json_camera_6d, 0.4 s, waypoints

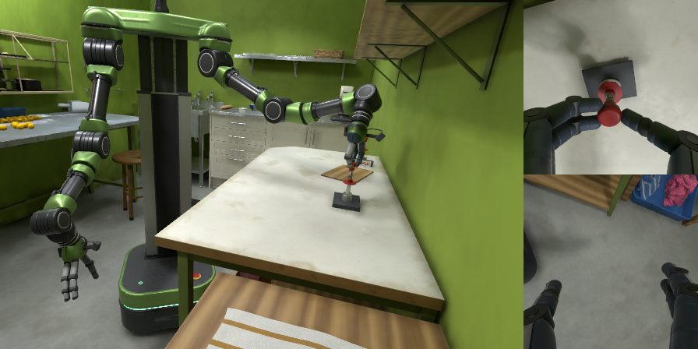R -567 350 933, 21 98 8, 7 6 -100, 126, tips 0 -75 146, 12 74 147, -12 74 147. L 304 -24 987, -6 95 30, -55 22 -81, 19, tips 0 19 129, 12 -18 130, -12 -17 130. Base. Camera 1236, 7 -95 -30
{"right": {"position": [-0.567, 0.350, 0.933], "rotation": [0.976, -0.212, 0.060, 0.075, 0.063, -0.995], "gripper": 0.126, "thumb": [0.000, -0.075, 0.146], "index": [0.012, 0.074, 0.147], "middle": [-0.012, 0.074, 0.147]}, "left": {"position": [0.304, -0.024, 0.987], "rotation": [0.832, 0.214, -0.511, -0.551, 0.218, -0.806], "gripper": 0.019, "thumb": [0.000, 0.019, 0.129], "index": [0.012, -0.018, 0.130], "middle": [-0.012, -0.017, 0.130]}, "base": [0.000, 0.000, 0.000]}

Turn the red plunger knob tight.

{"right": {"position": [-0.567, 0.350, 0.933], "rotation": [0.975, -0.213, 0.060, 0.075, 0.062, -0.995], "gripper": 0.126, "thumb": [0.000, -0.075, 0.146], "index": [0.012, 0.074, 0.147], "middle": [-0.012, 0.074, 0.147]}, "left": {"position": [0.304, -0.024, 0.986], "rotation": [0.833, 0.217, -0.508, -0.549, 0.218, -0.807], "gripper": 0.020, "thumb": [0.000, 0.020, 0.129], "index": [0.012, -0.019, 0.130], "middle": [-0.012, -0.018, 0.130]}, "base": [0.000, 0.000, 0.000]}
